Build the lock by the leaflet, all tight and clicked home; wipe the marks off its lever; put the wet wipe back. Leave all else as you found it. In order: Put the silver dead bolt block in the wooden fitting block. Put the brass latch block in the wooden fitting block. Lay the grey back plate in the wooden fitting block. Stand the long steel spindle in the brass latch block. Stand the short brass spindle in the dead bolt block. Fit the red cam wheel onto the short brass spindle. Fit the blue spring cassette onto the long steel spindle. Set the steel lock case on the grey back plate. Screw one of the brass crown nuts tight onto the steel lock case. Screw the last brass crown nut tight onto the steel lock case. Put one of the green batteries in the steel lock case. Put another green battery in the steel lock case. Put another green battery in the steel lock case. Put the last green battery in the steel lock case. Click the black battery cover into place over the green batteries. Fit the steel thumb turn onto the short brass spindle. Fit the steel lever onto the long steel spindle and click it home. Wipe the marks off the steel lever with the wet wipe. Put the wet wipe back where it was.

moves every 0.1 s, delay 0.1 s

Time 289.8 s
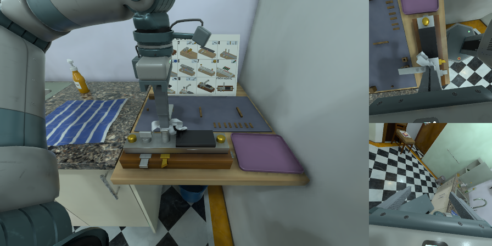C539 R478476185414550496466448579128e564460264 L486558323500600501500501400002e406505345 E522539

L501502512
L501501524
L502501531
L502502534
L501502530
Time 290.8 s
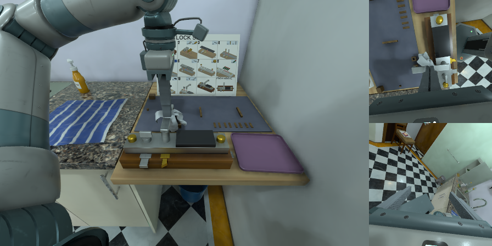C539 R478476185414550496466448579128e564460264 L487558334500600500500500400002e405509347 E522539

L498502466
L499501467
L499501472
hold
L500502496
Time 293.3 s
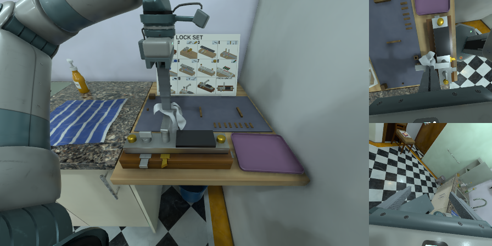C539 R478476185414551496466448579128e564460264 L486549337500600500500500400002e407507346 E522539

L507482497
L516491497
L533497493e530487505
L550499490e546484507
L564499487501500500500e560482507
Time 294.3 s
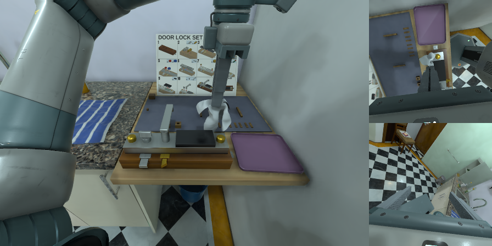C539 R478476185414550496466448579128e564460264 L529549330499600500499500400002e446497349 E522539

L576541486e573514501
L574545487e571519499
L565547488e563522498
L553547490e552524498
L535547493e534525502
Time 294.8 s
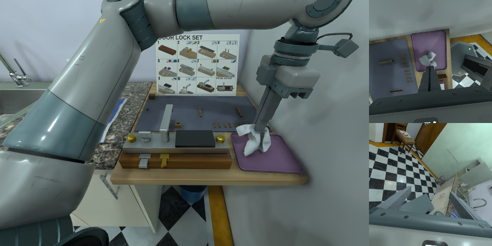C539 R478476185414550496466448579128e563460264 L555566325499600500499500400002e474503348 E522539

L519545496e520525506
L507538499e510521507
L501530500
L500518500
L499509499
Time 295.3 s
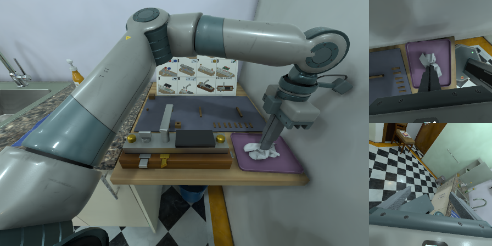C539 R478476185414550496466448579128e564460264 L560582324500600500499500400002e480511350 E522539

hold
L499500499
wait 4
L498499500
hold
hold
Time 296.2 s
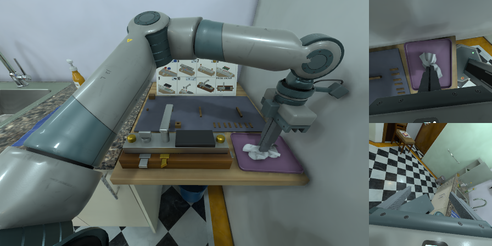C539 R478476185414550496466448579128e564460264 L560583324500600500500500400002e479512350 E522539

hold
hold
L500499499500500500524
hold
hold
hold
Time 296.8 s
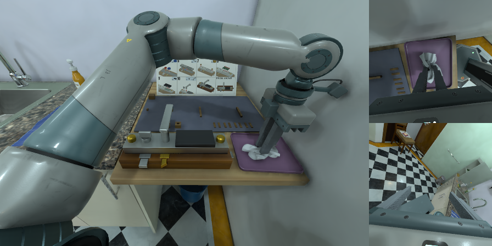C539 R478476185414550496466448579128e564460264 L560582324500600500499500400026e479512350 E522539

L499498499
L499494499
L499484499
L499470499
L499457499
L498448498e496474488
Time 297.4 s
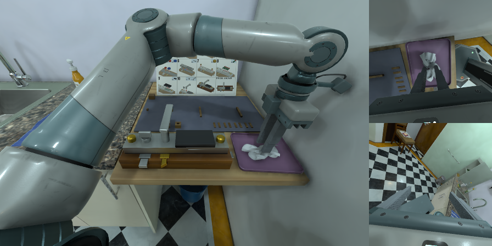C539 R478476185414550496466448579128e564460264 L560575324500600500500500400026e479508349 E522539

L493443495e493470486
L486443490
L477449484500500500540
L470462478500500500540
L466476475500500500540
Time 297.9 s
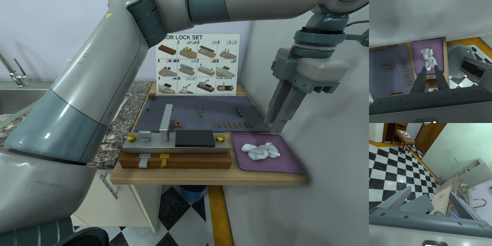C539 R478476185414550496466448579128e564460264 L553553320500600500499500400066e473496344 E522539

L466488476
L471495479
L479498485e485493500
L487499490e491495499
hold
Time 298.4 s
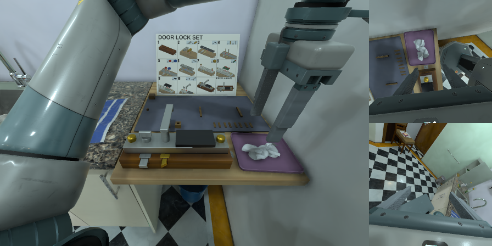C539 R478476185414550496466448579128e564460264 L543550313500600501500501400080e465492344 E522539

hold
hold
hold
hold
hold
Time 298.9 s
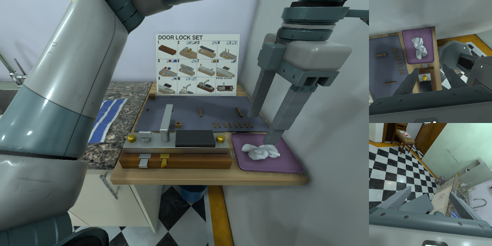C539 R478476185414550496466448579128e564460264 L542550312500600500500500400080e464492344 E522539

hold
hold
hold
hold
hold
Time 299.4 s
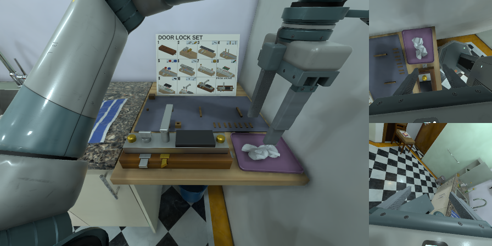C539 R478476185414550496466448579128e564460264 L542550312500600500500500400080e465492344 E522539

done
